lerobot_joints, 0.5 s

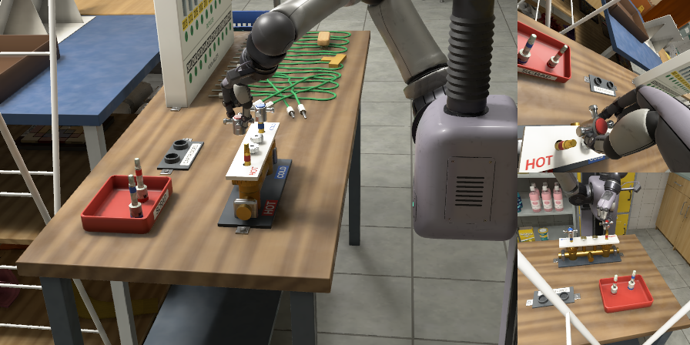R joints 152 29 58 111 -75 -91 108, 437 -81 981, 0 0 -100, 73 -68 0, 10, tips 12 24 104, 13 55 105, 6 38 53, -8 36 47. Torso joints 595. Base. Camera 168 1147 1495, 17 -88 -44, -99 -16 -6
{"j1.pos": 152.1, "j2.pos": 28.7, "j3.pos": 58.1, "j4.pos": 111.3, "j5.pos": -74.9, "j6.pos": -90.6, "j7.pos": 108.3, "grip.pos": 13, "thumb_x.pos": 11.8, "thumb_y.pos": 23.6, "thumb_z.pos": 104.2, "index_x.pos": 12.6, "index_y.pos": 55.1, "index_z.pos": 105.1, "middle_x.pos": 5.5, "middle_y.pos": 37.7, "middle_z.pos": 52.9, "ring_x.pos": -8.2, "ring_y.pos": 35.9, "ring_z.pos": 47.0, "t1.pos": 594.5, "forward.pos": 0.0, "left.pos": 0.0, "turn_left.pos": 0.0}

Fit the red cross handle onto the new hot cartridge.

{"j1.pos": 152.3, "j2.pos": 26.5, "j3.pos": 58.0, "j4.pos": 112.9, "j5.pos": -72.7, "j6.pos": -91.3, "j7.pos": 113.6, "grip.pos": 0, "thumb_x.pos": 13.0, "thumb_y.pos": 35.4, "thumb_z.pos": 101.2, "index_x.pos": 14.9, "index_y.pos": 43.1, "index_z.pos": 101.1, "middle_x.pos": 5.5, "middle_y.pos": 37.8, "middle_z.pos": 52.9, "ring_x.pos": -8.2, "ring_y.pos": 36.0, "ring_z.pos": 46.9, "t1.pos": 594.5, "forward.pos": -0.1, "left.pos": -0.1, "turn_left.pos": 0.0}
